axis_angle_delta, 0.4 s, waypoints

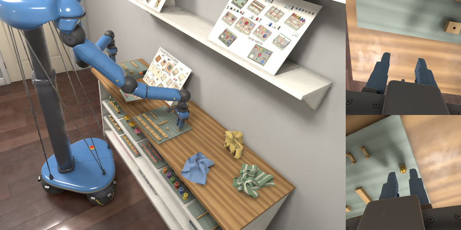R 632 -370 858, 0 0 -100, 14 -99 0, 22. L 337 472 904, 6 4 -100, 25 -97 -3, 44. Base. Camera 117 -1449 1862, 31 73 -61, 94 -32 10

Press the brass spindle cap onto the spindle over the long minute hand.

right position: 0.0 0.1 -0.8; rotation: 0.46 -0.09 0.88 0.5
left position: 0.0 0.1 0.0; rotation: -0.33 0.94 0.02 0.8
base: 0.0 0.0 0.0
